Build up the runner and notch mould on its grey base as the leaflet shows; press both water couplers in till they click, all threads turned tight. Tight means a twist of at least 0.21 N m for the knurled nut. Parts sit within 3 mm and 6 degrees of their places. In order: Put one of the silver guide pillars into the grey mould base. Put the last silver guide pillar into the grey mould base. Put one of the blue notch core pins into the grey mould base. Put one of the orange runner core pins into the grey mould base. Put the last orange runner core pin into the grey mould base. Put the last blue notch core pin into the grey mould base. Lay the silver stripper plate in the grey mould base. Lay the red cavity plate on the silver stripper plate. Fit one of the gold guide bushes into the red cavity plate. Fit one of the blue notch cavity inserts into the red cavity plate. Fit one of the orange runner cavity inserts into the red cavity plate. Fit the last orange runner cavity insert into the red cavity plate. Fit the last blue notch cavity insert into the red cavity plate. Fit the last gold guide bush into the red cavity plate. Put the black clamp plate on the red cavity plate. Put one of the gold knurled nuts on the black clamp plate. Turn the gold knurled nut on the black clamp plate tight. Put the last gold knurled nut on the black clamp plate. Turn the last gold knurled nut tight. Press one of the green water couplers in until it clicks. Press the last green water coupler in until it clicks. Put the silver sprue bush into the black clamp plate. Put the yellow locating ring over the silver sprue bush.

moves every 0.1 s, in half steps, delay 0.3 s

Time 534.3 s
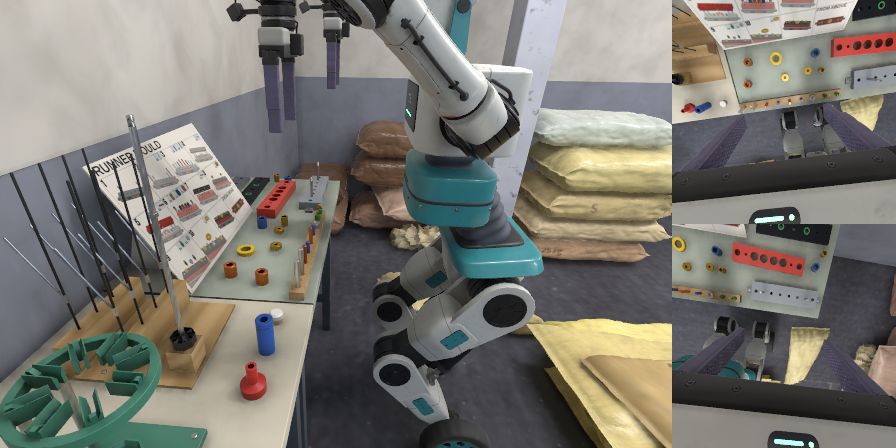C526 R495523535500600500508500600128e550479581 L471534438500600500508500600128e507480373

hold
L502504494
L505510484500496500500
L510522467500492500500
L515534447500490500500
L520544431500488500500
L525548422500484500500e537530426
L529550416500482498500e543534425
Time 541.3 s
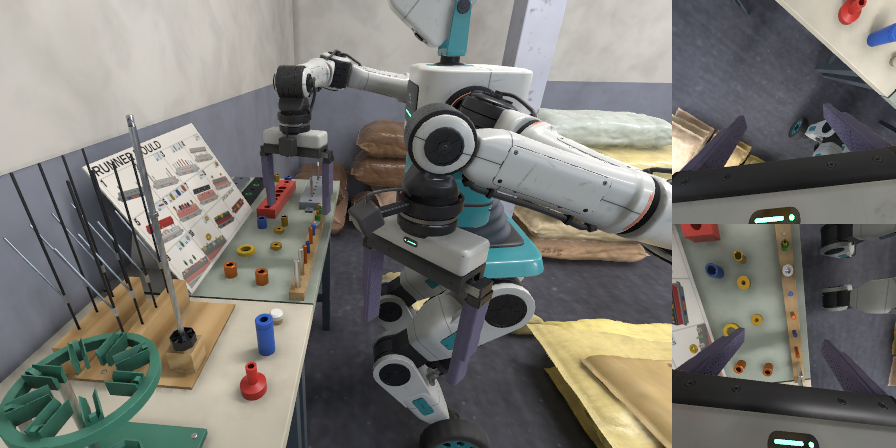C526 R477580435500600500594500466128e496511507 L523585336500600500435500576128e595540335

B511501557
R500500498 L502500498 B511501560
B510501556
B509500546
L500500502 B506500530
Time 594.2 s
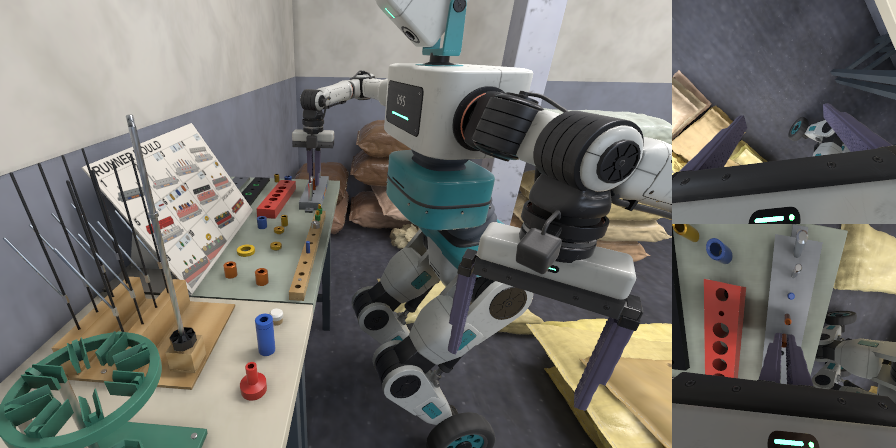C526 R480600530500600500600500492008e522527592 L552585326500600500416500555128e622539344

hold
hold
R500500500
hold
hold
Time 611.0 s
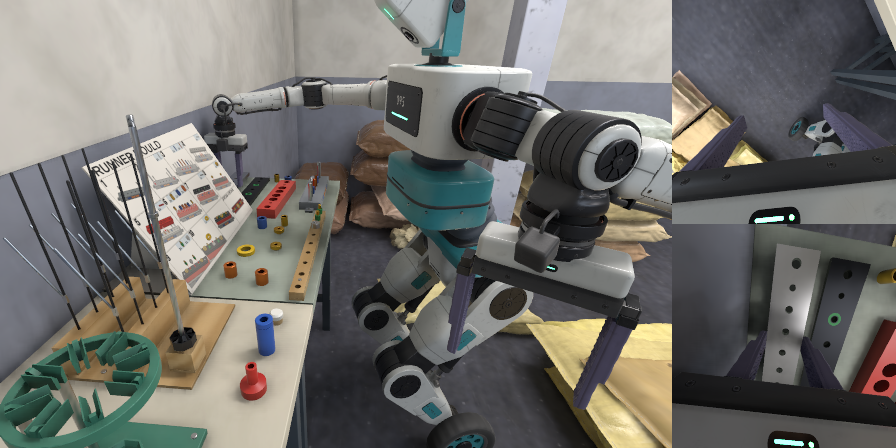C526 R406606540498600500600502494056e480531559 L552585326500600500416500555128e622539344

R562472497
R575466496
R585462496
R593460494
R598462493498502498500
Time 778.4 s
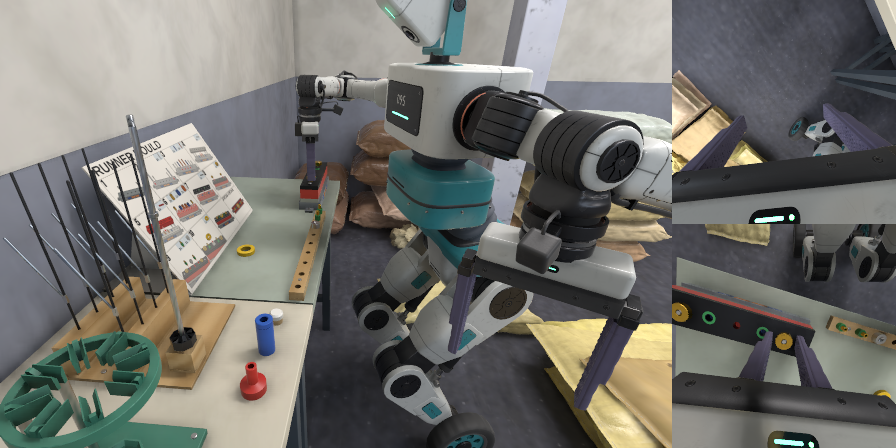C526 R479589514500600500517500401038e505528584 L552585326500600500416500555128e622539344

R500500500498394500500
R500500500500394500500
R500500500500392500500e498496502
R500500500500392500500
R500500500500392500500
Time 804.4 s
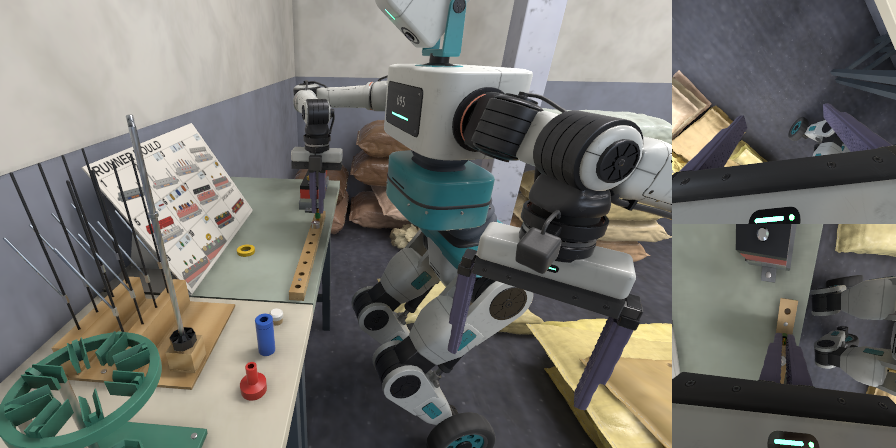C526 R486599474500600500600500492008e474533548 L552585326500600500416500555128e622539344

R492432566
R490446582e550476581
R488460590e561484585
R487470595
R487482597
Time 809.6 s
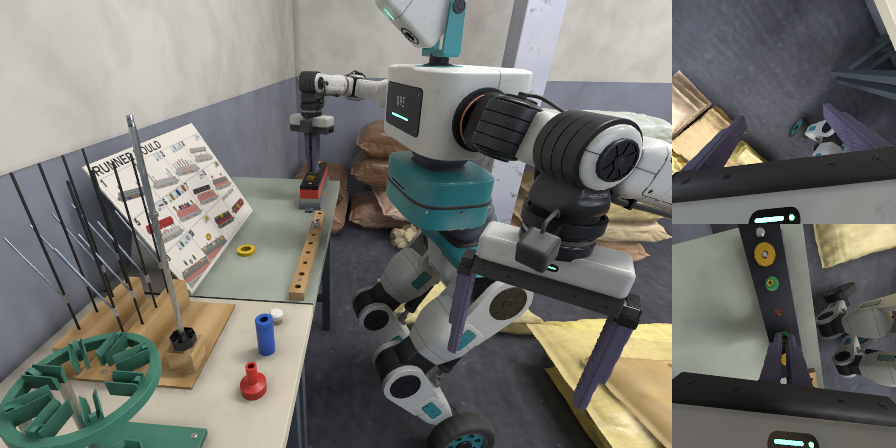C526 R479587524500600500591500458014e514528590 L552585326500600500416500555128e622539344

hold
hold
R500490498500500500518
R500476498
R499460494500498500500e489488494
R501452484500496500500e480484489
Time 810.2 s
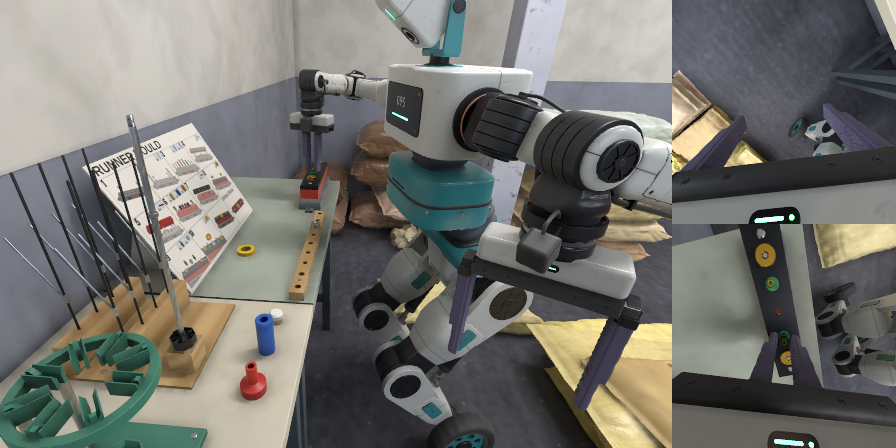C526 R479586524501600500591500458022e514527589 L552585326500600500416500555128e622539344

R504462464500494500500e460484477
R507478442500492500500
R507494422500488500500
R508504408500486500500
R508512399500486500500
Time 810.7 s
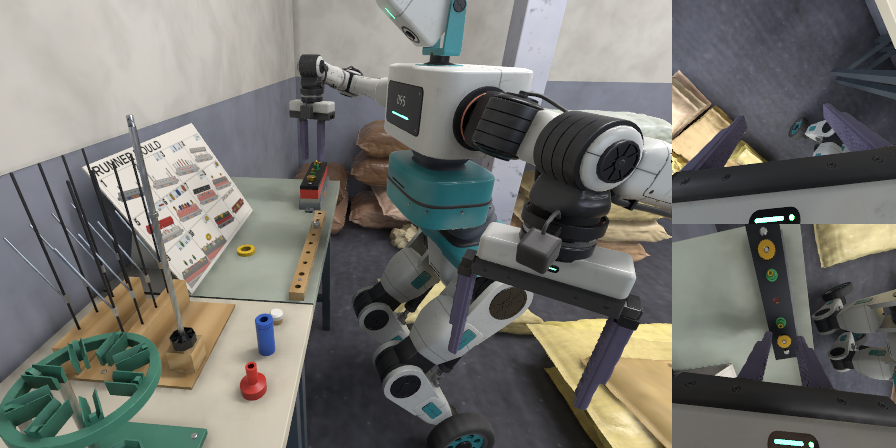C526 R480576518500600500592500462040e509524587 L553585326500600500416500555128e622539344

R510516398498486500500
R510518400498486500500
R509520402498486500500e438500409
R509524402498484500500e447500404
R508528406498484500500
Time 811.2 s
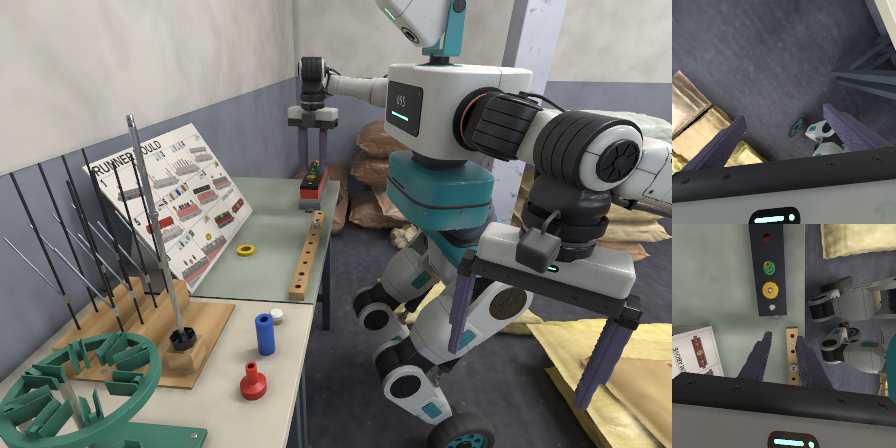C526 R482578491500600501597500474040e486523568 L552585326500600500416500555128e622539344

R507540422498486500500
R505552442498488502500
R502560462498492502500
R500562480498494500500
R500550492498496500500
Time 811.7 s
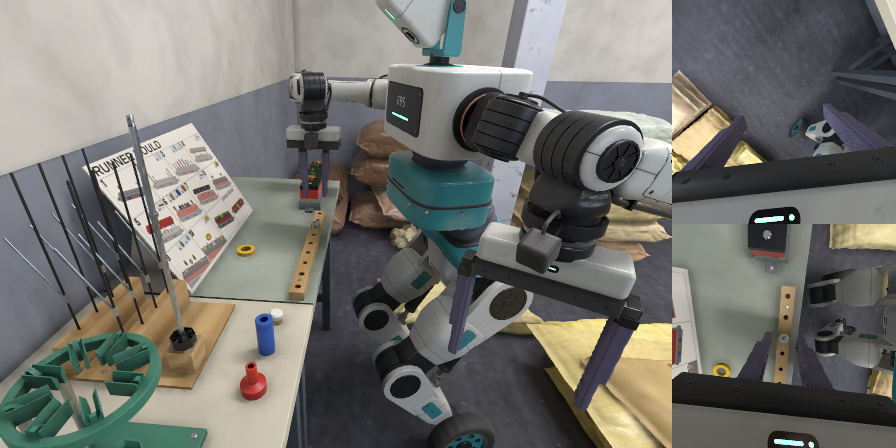C526 R485587467501600501599499488040e472525542 L552585326500600500416500555128e622539344

R500532500
R500514500
hold
hold
R500506500
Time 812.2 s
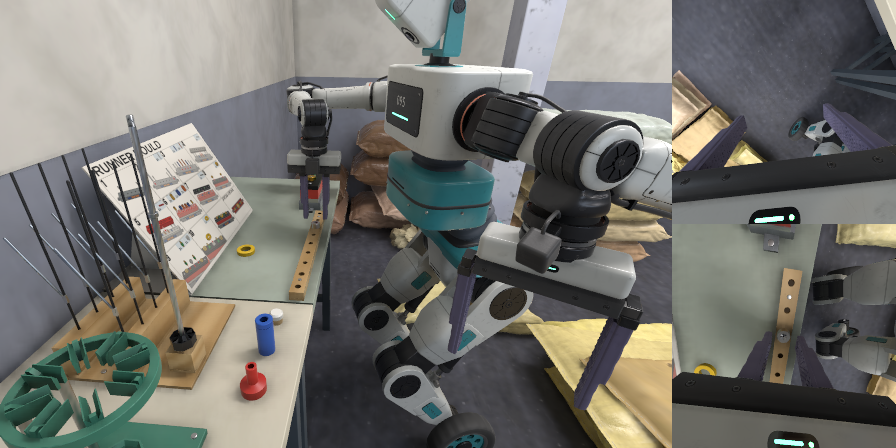C526 R485599463501600500600499492040e471533537 L552585326500600500416500555128e622539344

R500514500
R500520502
R500522500
R498518500
R498512500
R500506500
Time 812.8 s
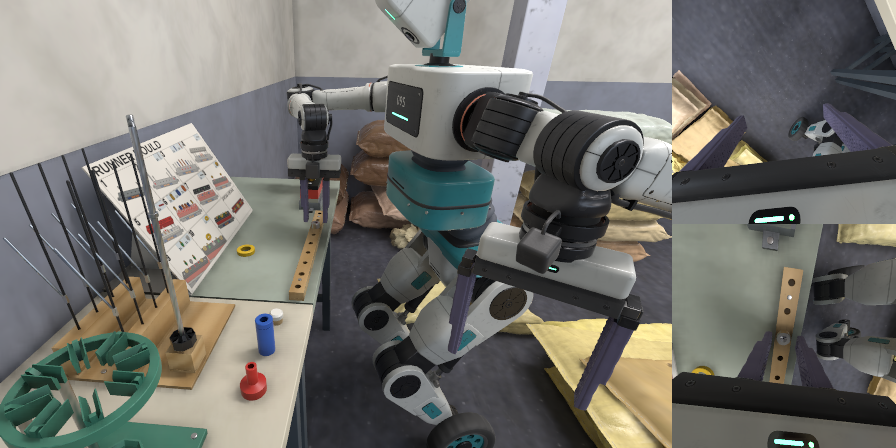C526 R485602463501600500600500492040e471535537 L552585326500600500416500555128e622539344

hold
hold
R500500500500498502460
hold
R500500500500500500500
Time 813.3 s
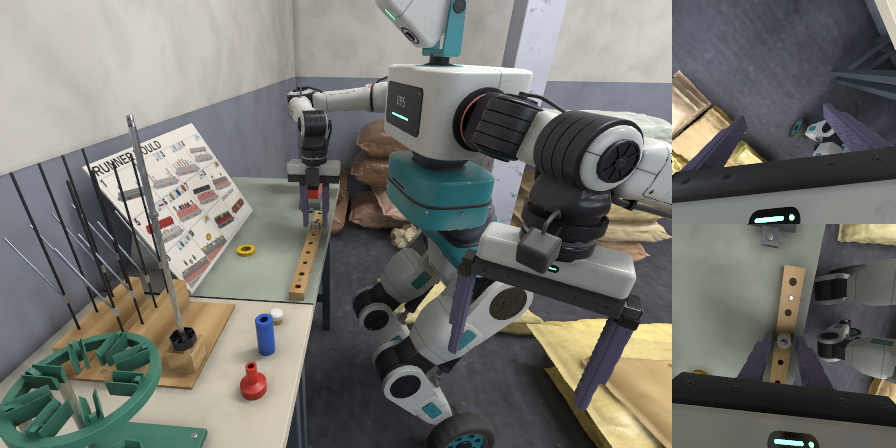C526 R485605463500600500600500492040e471536537 L552585326500600500416500555128e622539344

hold
hold
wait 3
R500488500
R500474500
R499452504
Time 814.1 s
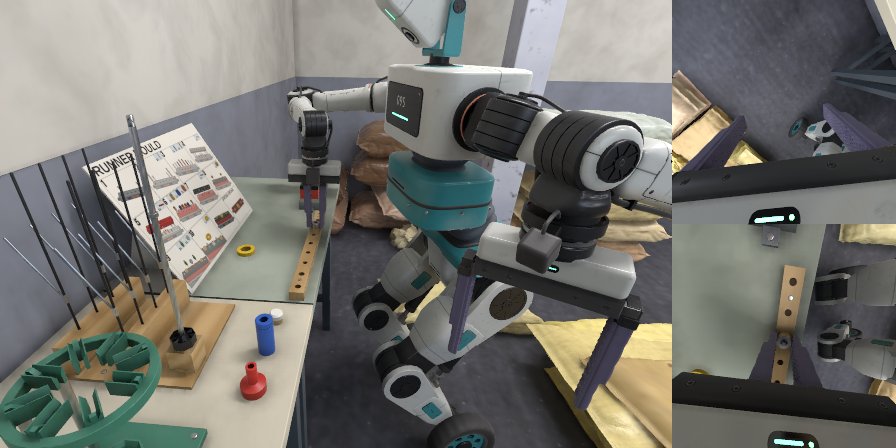C526 R485605463500600500600500492023e471536537 L552585326500600500416500555128e622539344

R500434510
R499428524
R497434540
R496448565
R496460585
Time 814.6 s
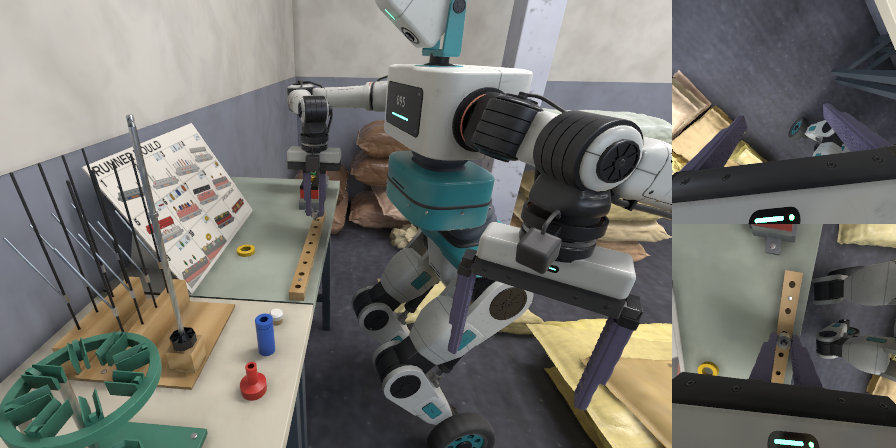C526 R485595464500600500600500493023e471531538 L552585326500600500416500555128e622539344

R493470595e548484599
R493478599e558490599
R494482601e569492595
R494484601e575498586
R494486601e584502582
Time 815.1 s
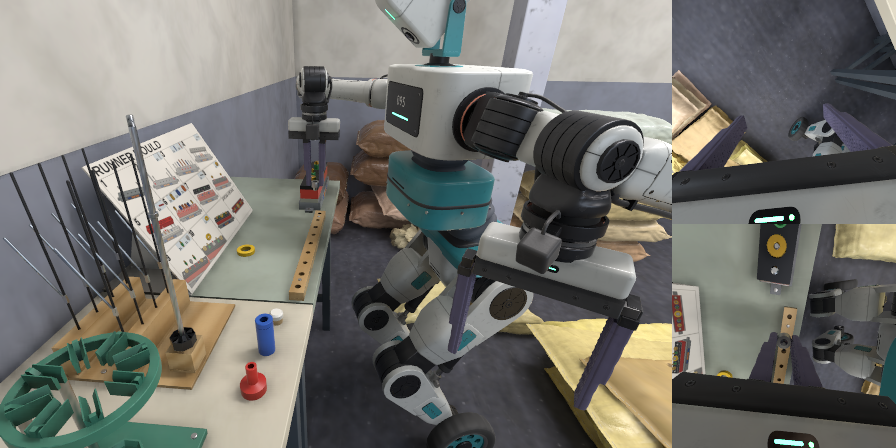C526 R484582483500600499600500493023e479525558 L552585326500600500416500555128e622539344

R494488601
R492490601
R492494601
R494502591
R496514575
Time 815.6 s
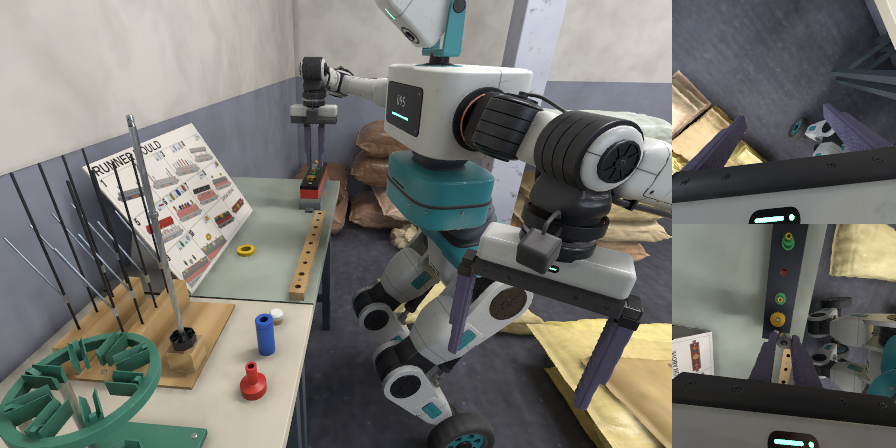C526 R482577511500600499600500493023e502524582 L552585326500600500416500555128e622539344

R497530551
R497542530
R497538514
R499528504
R500514500
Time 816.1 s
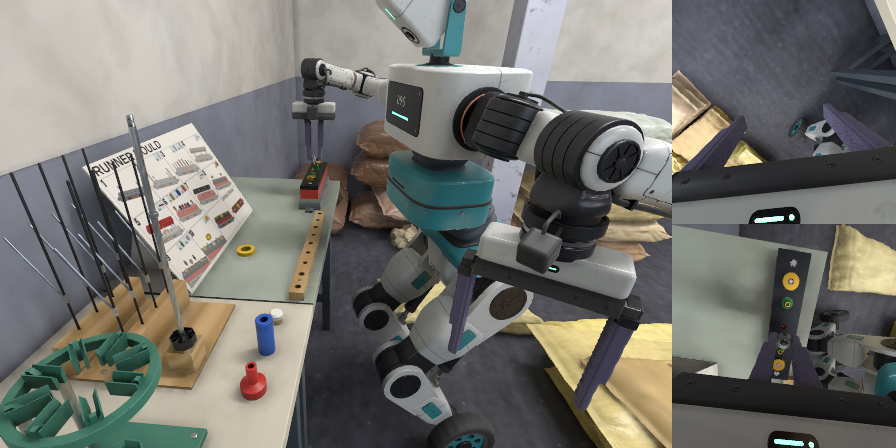C526 R480580533500600500600500493023e524526593 L552585326500600500416500555128e622539344

hold
hold
R500500500
R500502500
R500510500
R500516500
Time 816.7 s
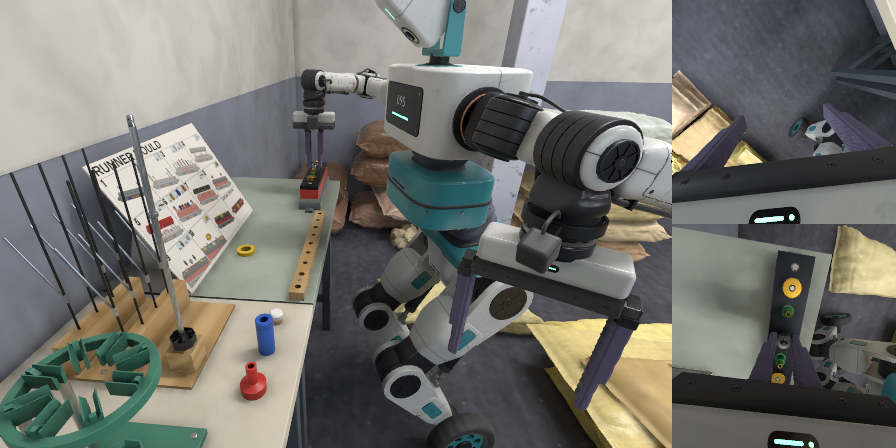C526 R480586535500600500600500493023e526526594 L552585326500600500416500555128e622539344

R500516500
R500514500
R500510500
hold
hold
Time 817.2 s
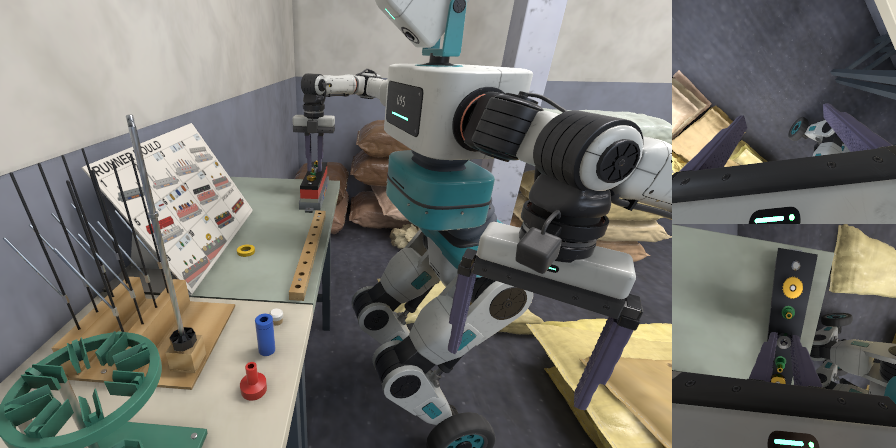C526 R480590535500600500600500492023e527527594 L552585326500600500416500555128e622539344

R500502500500500500513
hold
hold
hold
hold
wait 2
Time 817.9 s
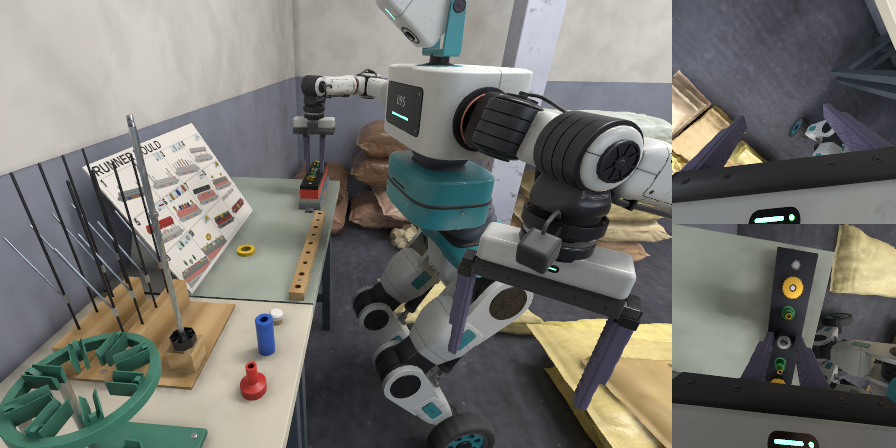C526 R480591535500600500600500492036e527527594 L552585326500600500416500555128e622539344

hold
R500488500500500500520
R500472498
R498458491
R492450482
R484458460
R475472435
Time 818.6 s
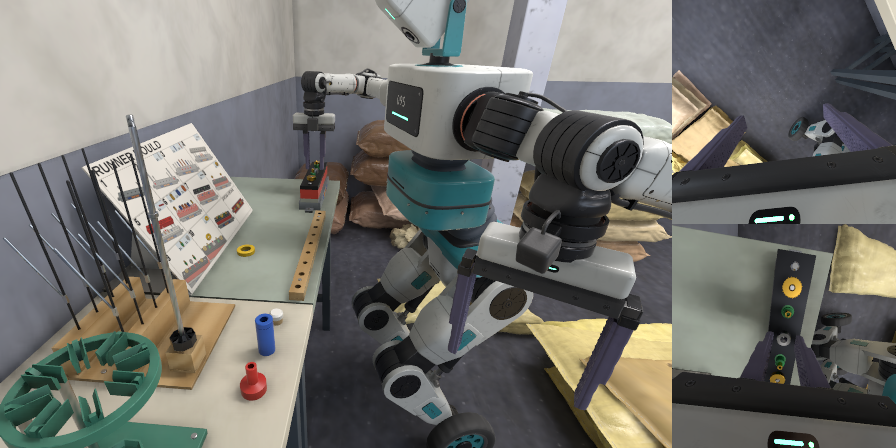C526 R480586535500600500600500493036e526526594 L552585326500600500416500555128e622539344

R468486415e400494451
R464498404e396492440
R463506400e401494431
R463508400
R463508400
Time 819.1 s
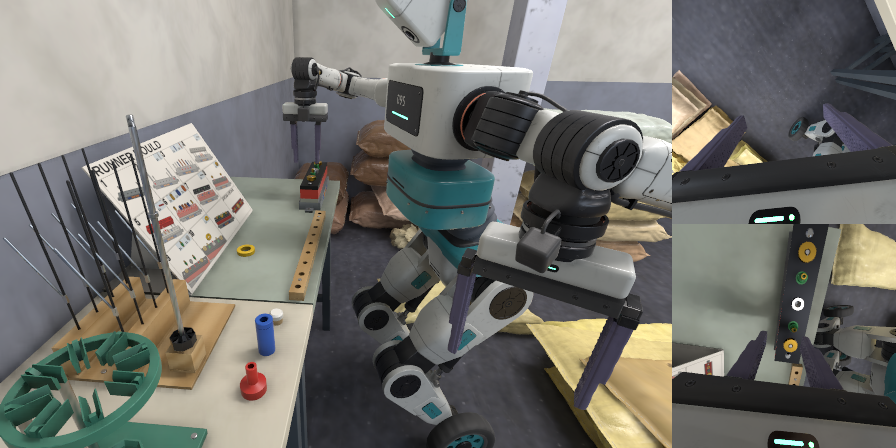C526 R474578518500600500600500492056e508526586 L552585326500600500416500555128e622539344

R463512400
R463512400
R463512400
R463514400
R462516402
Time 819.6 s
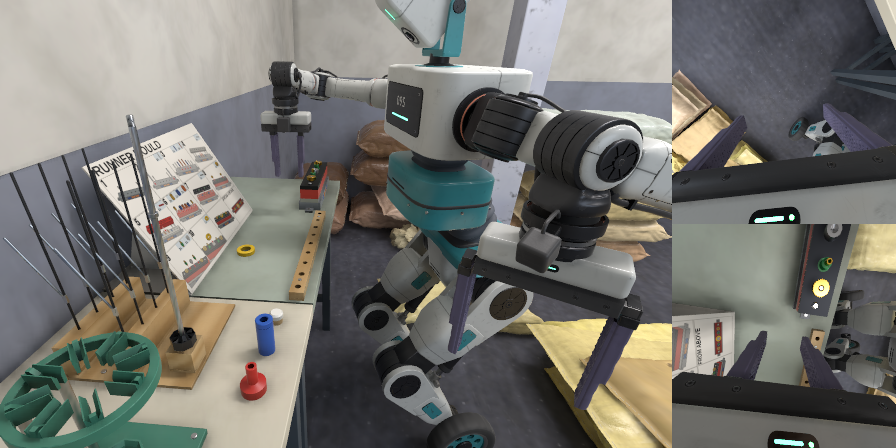C526 R464581490501600501600499492056e483525564 L552585326500600500416500555128e622539344

R462518402
R460518401
R460520401
R461526405
R466540415
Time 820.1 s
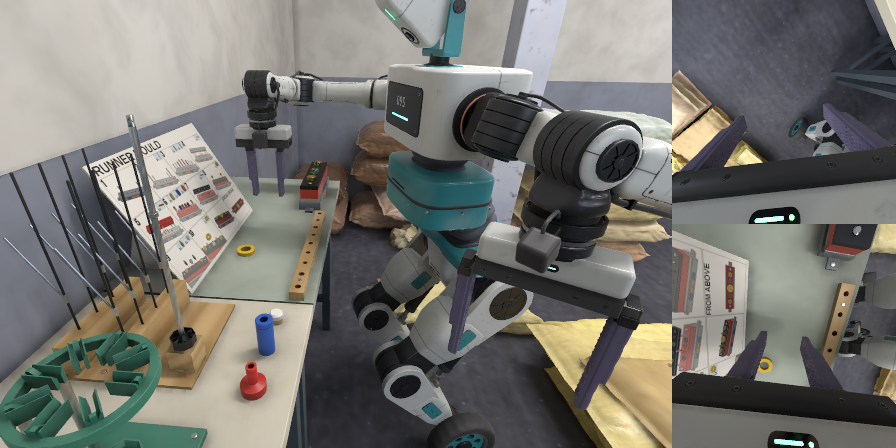C526 R453585462501600501600499492056e470526537 L552585326500600500416500555128e622539344

R471552426
R478564450
R486568472
R492554490
R497534497
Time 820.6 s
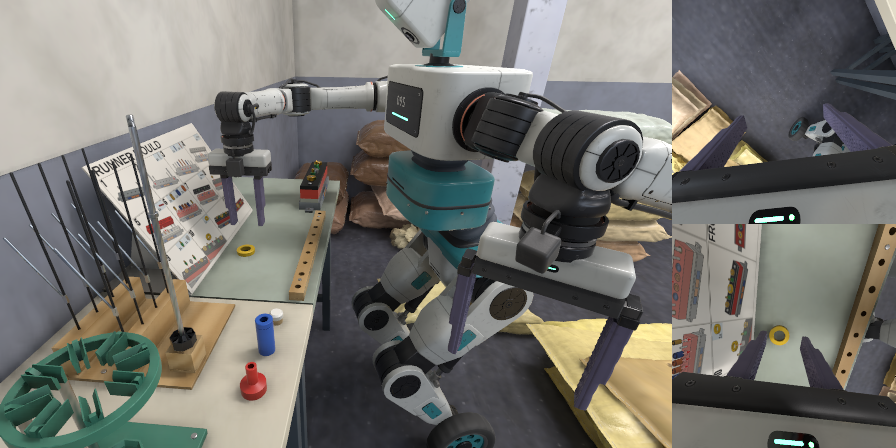C526 R445595439501600501600499492056e469530511 L552585326500600500416500555128e622539344

R498516500
hold
hold
R500500502
hold
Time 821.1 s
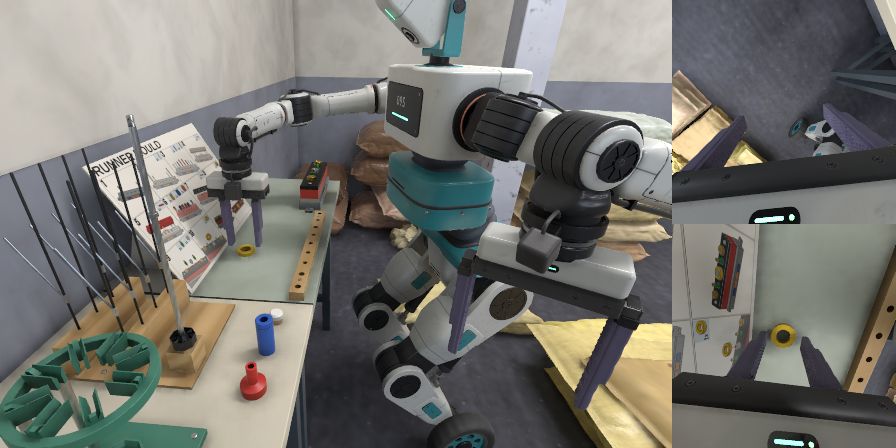C526 R444605436500600500600500492056e470536507 L552585326500600500416500555128e622539344

R500506500
R500512500
R500518500
R500520500
R500518500
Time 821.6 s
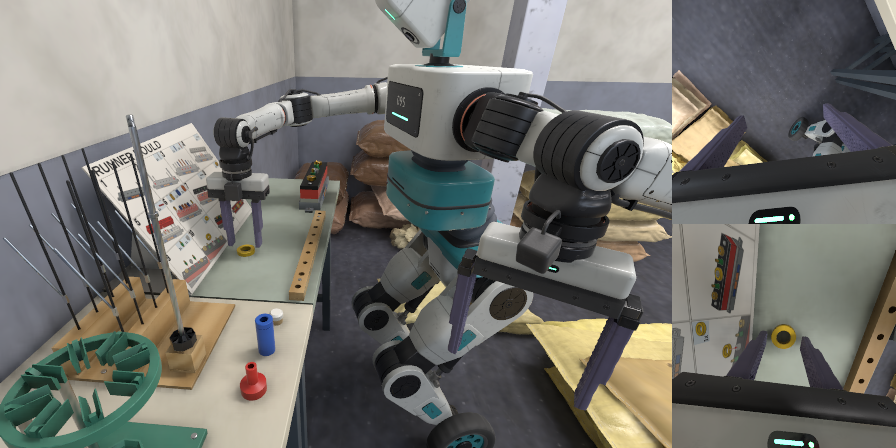C526 R443606436500600500600500492056e470536507 L552585326500600500416500555128e622539344

R500512500
R500506500
hold
hold
R500500500500502500460
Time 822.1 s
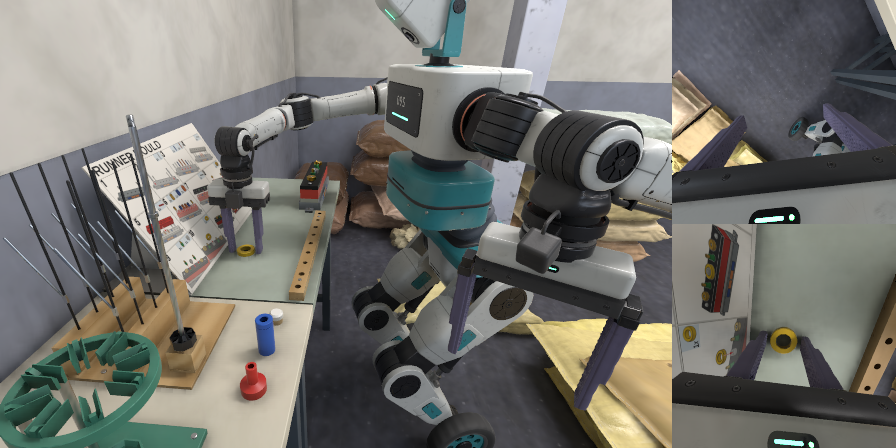C526 R443610436500600500600500493056e470538507 L552585326500600500416500555128e622539344

R500500500500502500460
R500500500500500500460
hold
hold
R500500500500500500490
R500500500500500500490
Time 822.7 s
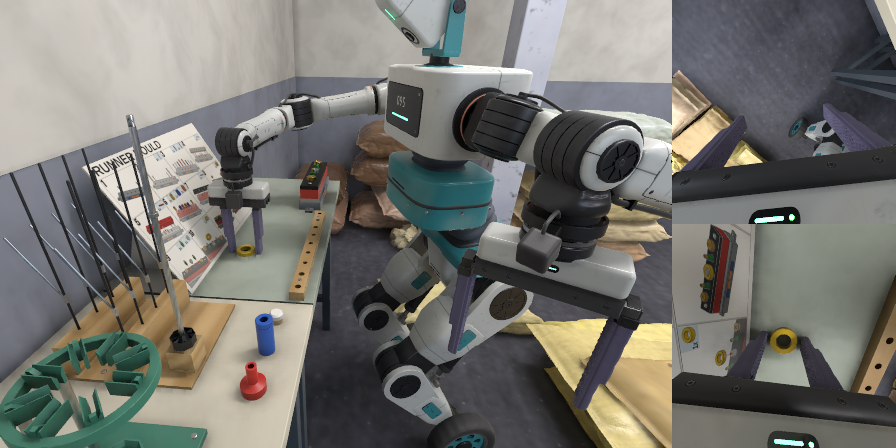C526 R443611436500600500600500492046e470538507 L552585326500600500416500555128e622539344

R500498500500500500490
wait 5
R500488500
R500472502
R502448509
R508432520
R516428540
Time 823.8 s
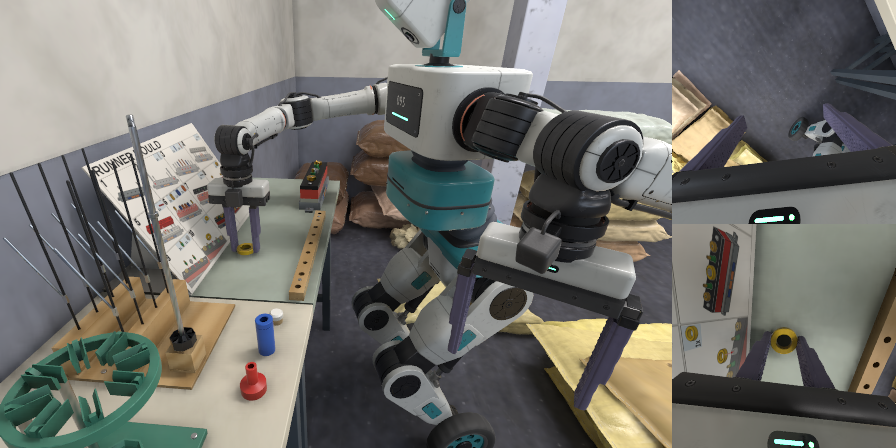C526 R443609436500600500600500492043e470538507 L552585326500600500416500555128e622539344

R524434560
R530448578
R533462591
R536474596
R538478598
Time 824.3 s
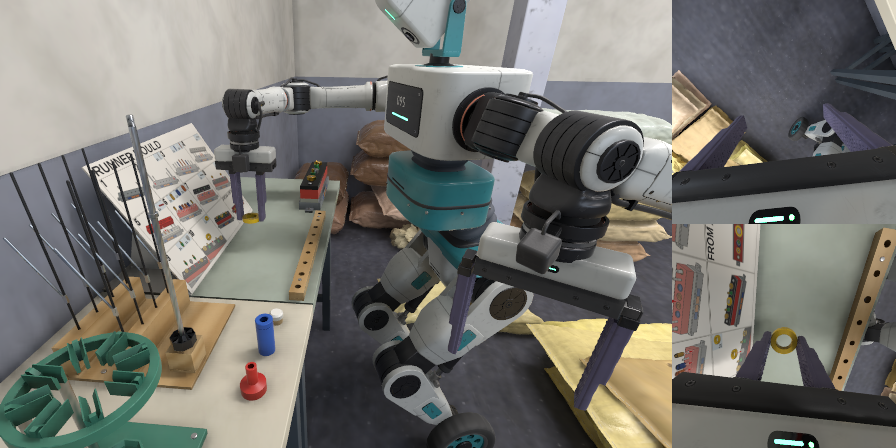C526 R447591447499600499600501492043e468530517 L552585326500600500416500555128e622539344

R538480598
R538480598e533488591
R537482600e541488591
R537484600
R538484598
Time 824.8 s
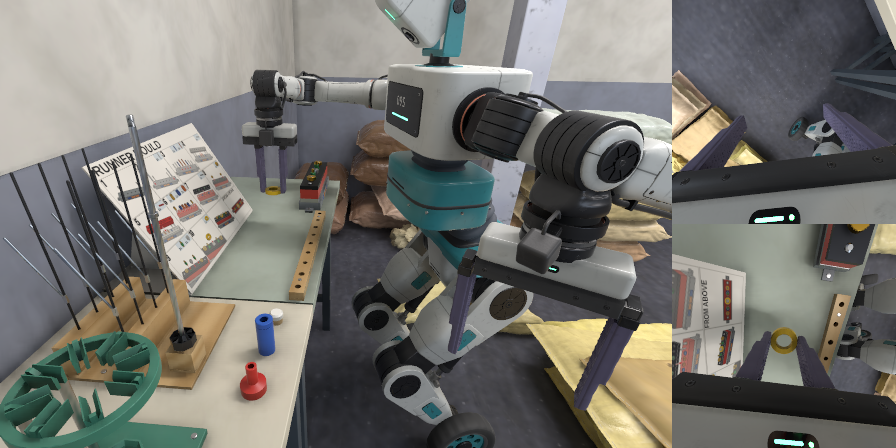C526 R457584474499600499600501492043e473527544 L552585326500600500416500555128e622539344

R538484598
R537486600
R537488600
R537488600
R538492598
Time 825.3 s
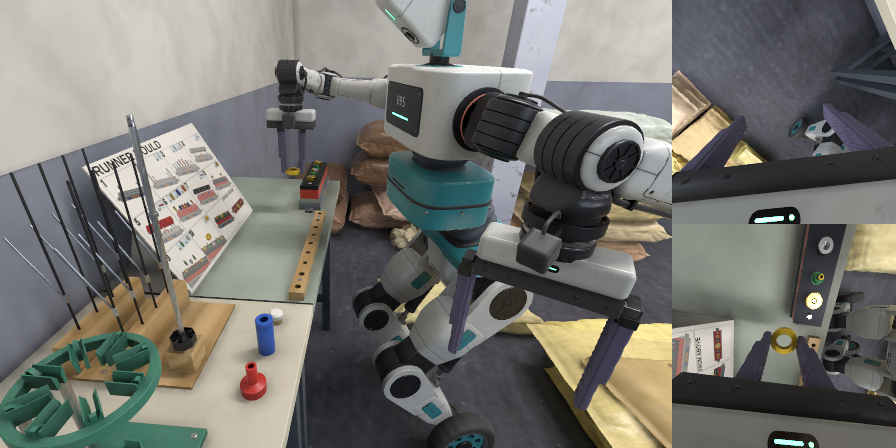C526 R468579501499600500600501492043e488525570 L552585326500600500416500555128e622539344

R535500594
R531512583
R524528560
R514538538
R506536518
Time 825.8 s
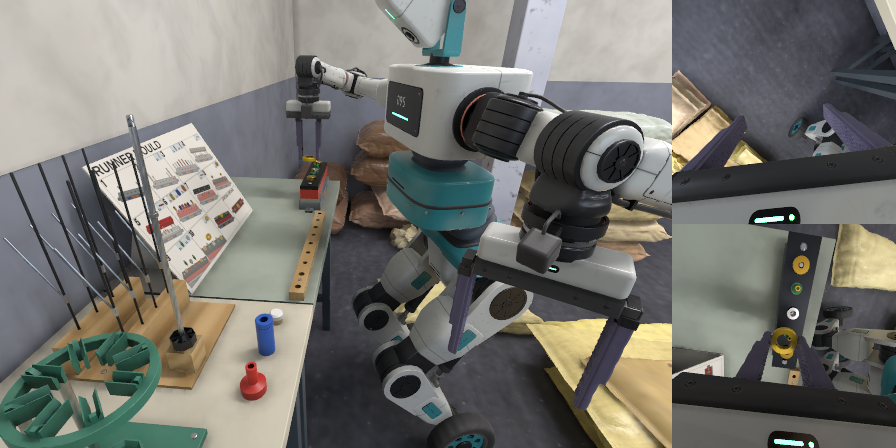C526 R477577528499600499600501492043e514526589 L552585326500600500416500555128e622539344

R501528506
R500514500
hold
R500500500
hold
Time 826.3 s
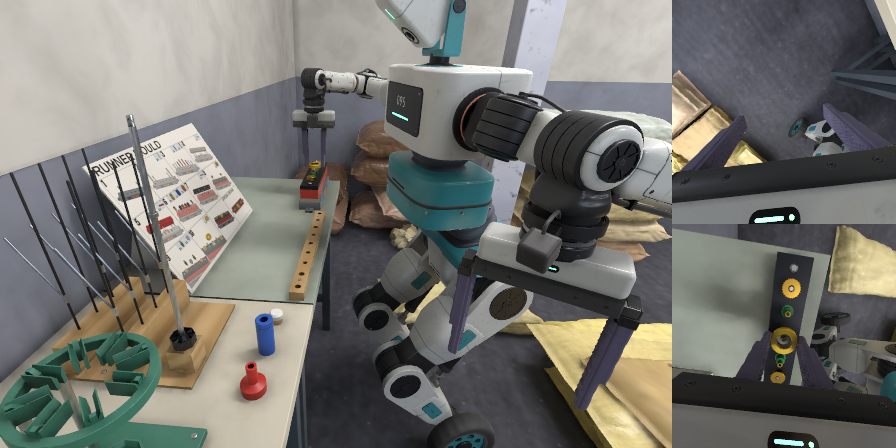C526 R480586535500600500600500492043e526526594 L552585326500600500416500555128e622539344

hold
R500502500
R498504500
R500510500
R500518500
R500520500
R500518500
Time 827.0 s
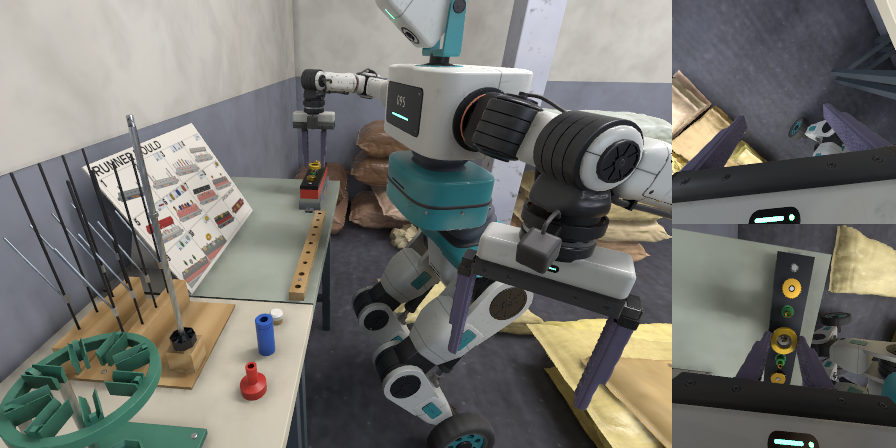C526 R480586535500600500600500492043e526526594 L552585326500600500416500555128e622539344

R500510500
R500504500
hold
hold
R500502500498500500513
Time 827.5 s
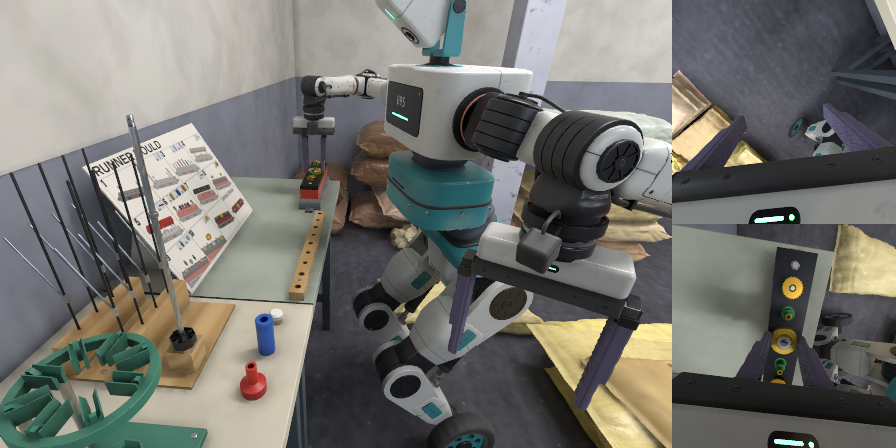C526 R480591535500600500600500492043e527527594 L552585326500600500416500555128e622539344

hold
hold
hold
hold
hold
R500488500
